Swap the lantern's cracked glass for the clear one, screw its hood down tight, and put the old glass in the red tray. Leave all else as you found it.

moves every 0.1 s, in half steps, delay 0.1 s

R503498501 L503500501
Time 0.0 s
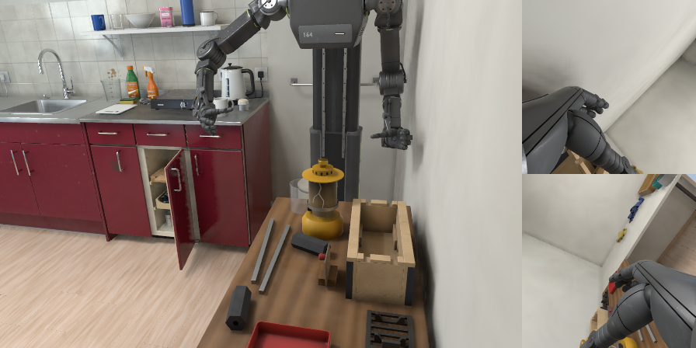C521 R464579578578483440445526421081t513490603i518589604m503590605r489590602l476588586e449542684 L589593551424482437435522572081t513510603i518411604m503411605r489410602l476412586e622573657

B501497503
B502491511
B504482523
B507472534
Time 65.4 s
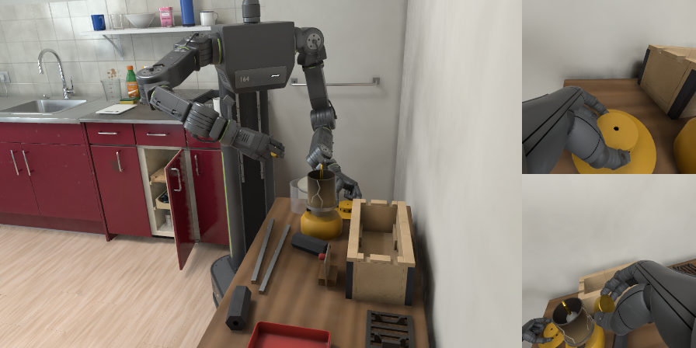C521 R503585502556562555570500429020t513525604i520557605m505558605r491536547l482535543e420548555 L561648549486568428402500519033t513491605i513428605m505463553r491465547l482465543e556607659

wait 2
Lt500491500i501510500
L502498504t499500500i499500500
L501496506t500501500i500499500
L502492510t500501500i500498500
L504480524t500501500i500498500
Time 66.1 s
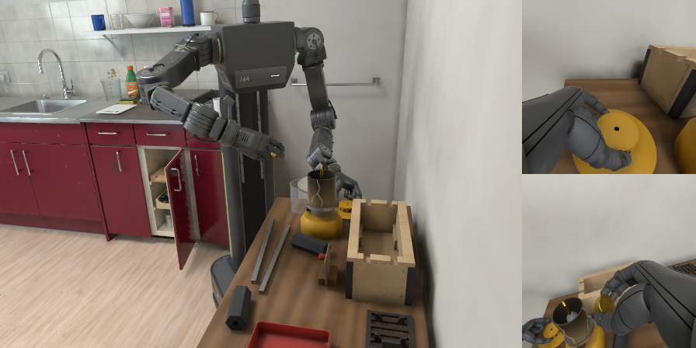C521 R503585502556562555570500429020t513525604i520557605m505558605r491536547l482535543e420548555 L561648550486568428402500519036t513493605i513426605m505463553r491465547l482465543e557607659

L507462541t500502500i500498500
L507438551498502501500t500509500i500493500m500501503r500501503l500500501
L499420548496504500500t500514499i500488499m500500505l500501504
L480412513492508501500t500514498i500489498m500500506r500502504
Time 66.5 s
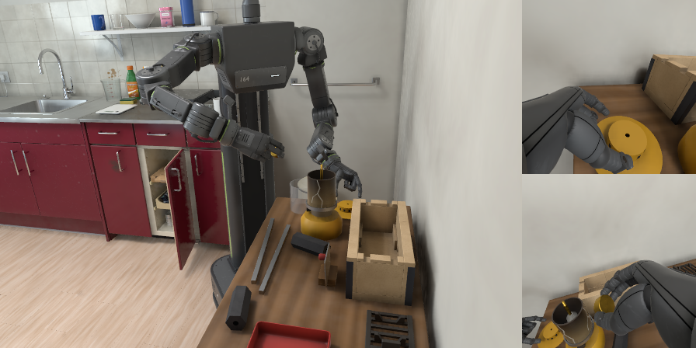C521 R503585502556562555570500429020t513525604i520557605m505558605r491536547l482535543e420548555 L562641556486568428402500519045t513499605i513420605m505463555r491466549l482465544e559606665

R501498502 L458410472490512502500m500500505r500500505l500501502
L442412442491514504500m500500504l500500501
L438414431488514503500m500500503r500499503l500500501
L437416429488514503500r500500502
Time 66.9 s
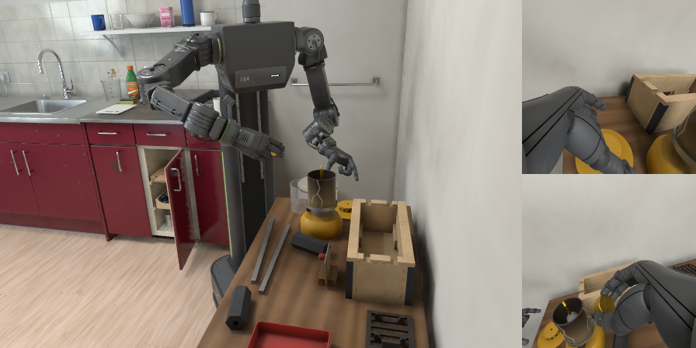C521 R503585502556562555570500429020t513525604i520557605m505558605r491536547l482535543e420548555 L554625551480564426403500526060t513510603i513412604m505463561r492466554l482466547e560606664

L440418432488514503500l500500501
L450428443491514504500l500500501
L462444457493510503500l500500501
L478466475494506502500
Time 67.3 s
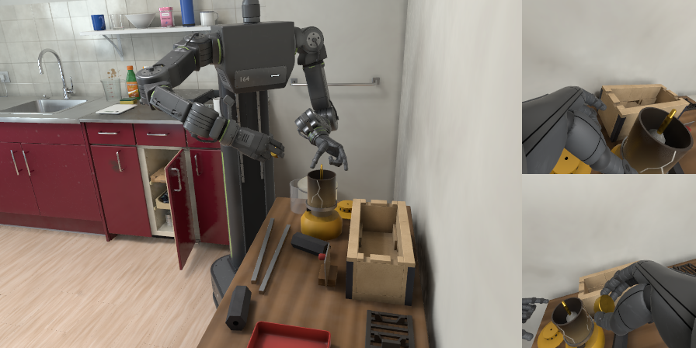C521 R503585502556562555570500429020t513525604i520557605m505558605r491536547l482535543e420548555 L544611539473559424406500534061t513511603i513411604m505463562r492466556l481467548e557606651

Ll501501502
Ll501500501
Ll501500501
hold
hold
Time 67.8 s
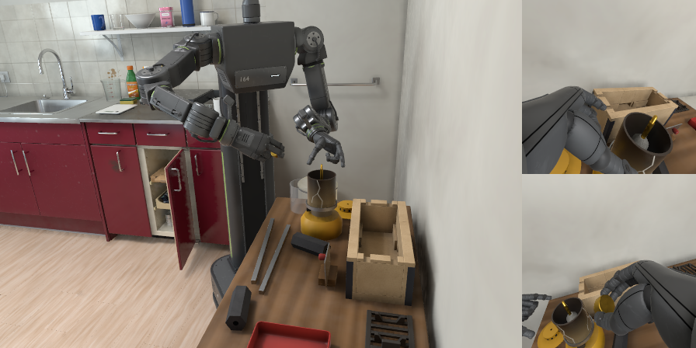C521 R503585502556562555570500429020t513525604i520557605m505558605r491536547l482535543e420548555 L542608537471557423406500535061t513511603i513411604m505463562r492466556l482467550e556606647

hold
Li501500500m500500501
Li502499500m499499513r500501505l500501501
Li504499501m499488531r499497526l501503514
Ri498491498 Li504500501m498462539r497472544l498488535
Lm499450527r499451538l494459537
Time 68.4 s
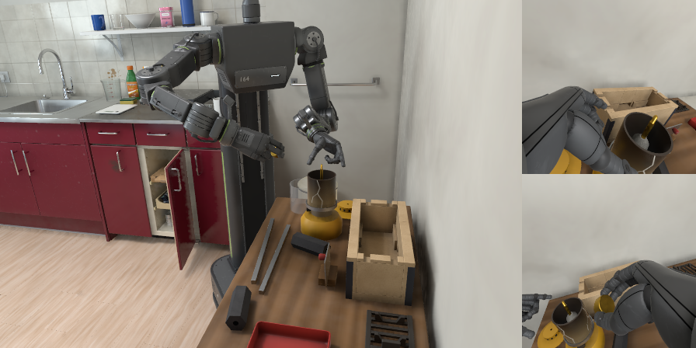C521 R503585502556562555570500429020t513525604i520557605m505558605r491536547l482535543e420548555 L542608537471557423406500535064t513511603i516410604m504458586r490467574l483470560e556606647

Lm499465510r499453519l493447520
Lm500480501r499469502l495462502
Lr500486498l499481494
Ll500492496
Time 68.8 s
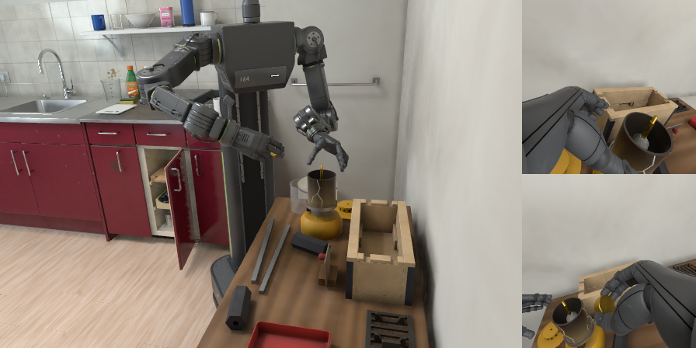C521 R503585502556562555570500429020t513524604i520557605m505558605r491536547l482535543e420548555 L542608537471557423406500535081t513511603i517411604m503413605r489414603l476418589e556606647

hold
Lr500499500
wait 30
L494512485
L486526467
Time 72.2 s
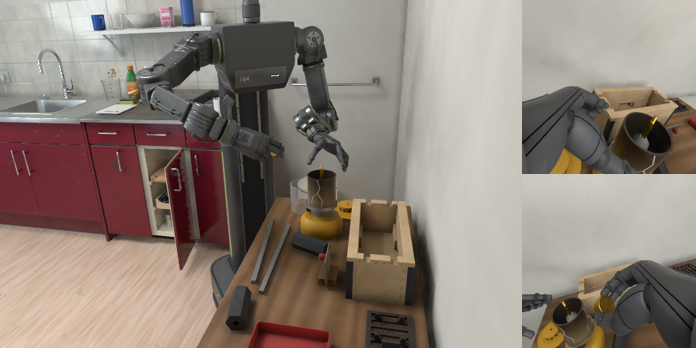C521 R503585502556562555570500429020t513524604i520557605m505558605r491536547l482535543e420548555 L542608537471557423406500535081t513511603i517411604m503410606r490410602l476412586e556606647

L481536451
L481538450
L482536453
L485528461t500492502i500503501m500503500r500503500l501502501
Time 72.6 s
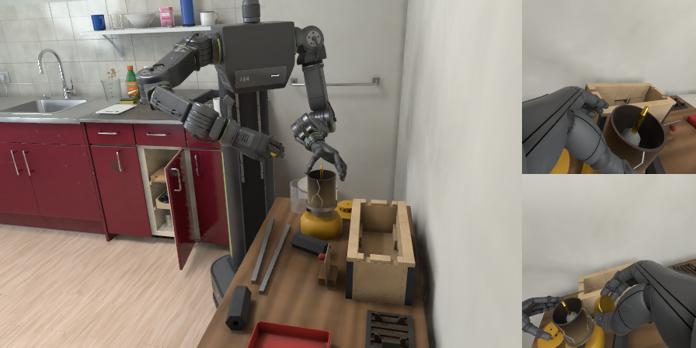C521 R503585502556562555570500429020t513524604i520557605m505558605r491536547l482535543e420548555 L539614529471557423406500535081t513511603i517411604m503410606r490410602l476412586e553605642

L490518476t500489502i500505501m500505500r500505500l501503502
L496508491r500505500
Lt500499500i500499500m500504500r500505500
Li500499500m500504500r500505500l500503502
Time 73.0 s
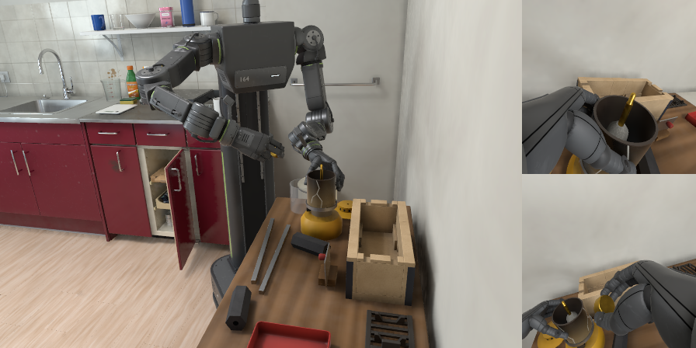C521 R503585502556562555570500429020t513524604i520557605m505558605r491536547l482535543e420548555 L536618524471557423406500535077t513504604i517414605m503415606r490415602l477415587e550604637

Lm500504499r500505500l500504502
Lt499498501i500502501m500499500r500502500
Lt499488501i500506501m500501500
Rm501493498 Lt500478501i500510502m500503500
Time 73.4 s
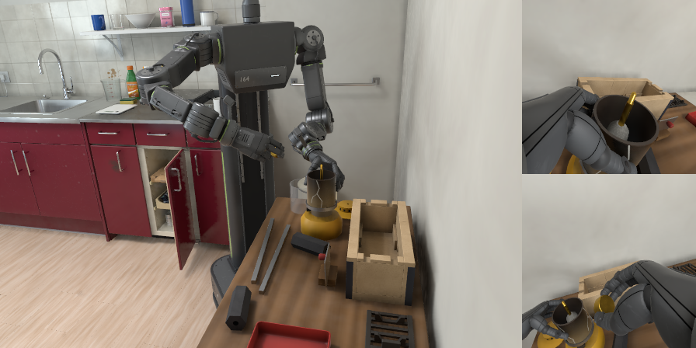C521 R503585502556562555570500429020t513524604i520557605m505558605r491536547l482535543e420548555 L537618523471557423406500535078t513505604i517412605m503416605r490420602l477419589e550604637

Lt501473500i500514503m500506500
L500496500
L500474500
L501446502
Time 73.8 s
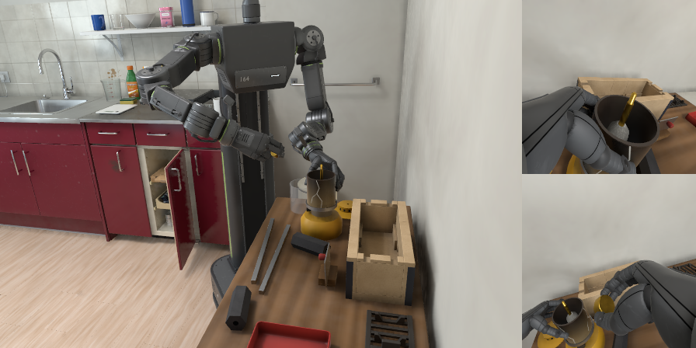C521 R503585502556562555570500429020t513524604i520557605m506558605r491536547l482535543e420548555 L537618524471557423406500535075t513503604i518414605m503418605r490420602l477419589e550604637

L501412502i499511502
L502388504
L502374504t504474500
L506374504
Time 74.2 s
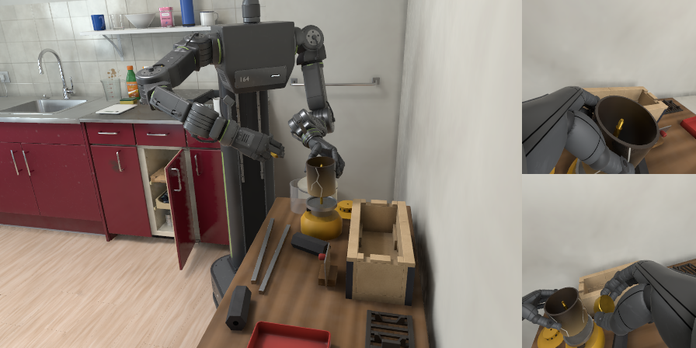C521 R503585502556562555570500429020t513524604i520557605m506558605r491536547l482535543e420548555 L536605523471557423406500535075t511504604i518414605m503418605r490420602l477419589e551603634

L527386508500498500500
L555402511500494500500
L587436515500492500500
L606474518498490501500
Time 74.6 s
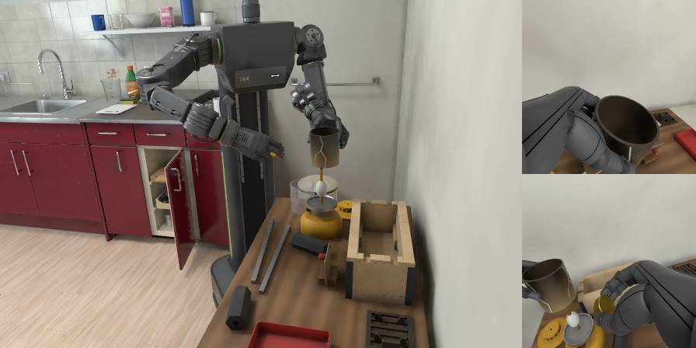C521 R503585502556561555570500429020t513524604i520557605m506558605r491536547l482535543e420548555 L541585524472558423406500534075t512504604i517414605m503419605r490420602l477419589e553599627

L611518520497488499500
L604552519497488499500
L590578516500490500500
L578594514500492500500
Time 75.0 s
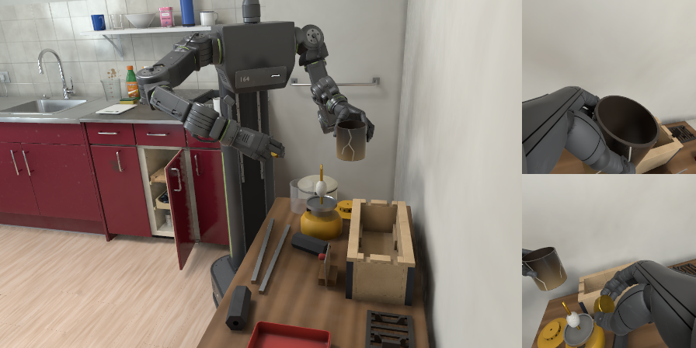C521 R503585502556562555570500429020t513524604i520557605m506558605r491536547l482535543e420548555 L560585527477557421404500528075t513504604i517414605m503419605r490420602l477419589e561600632

L566604513500492500500
L559608512500492500500
L556610513500492500500t504473500
L555610511500494500500
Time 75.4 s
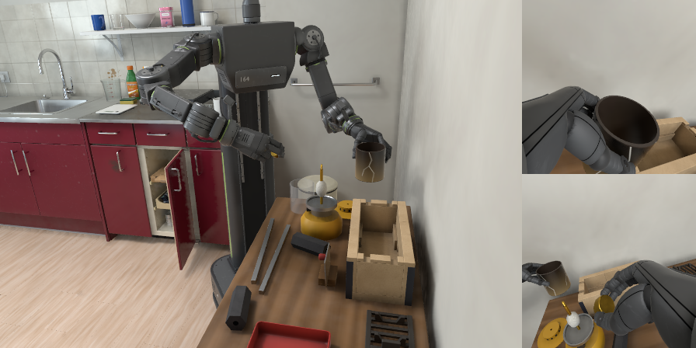C521 R503585502556562555570500429020t513524604i520557605m506558605r491536547l482535543e420548555 L573603528481557420403500523075t513504604i517414605m503419605r490420602l477419589e565602641

L553614512500494500500
L546612511
L530608509500496500500
L515598504
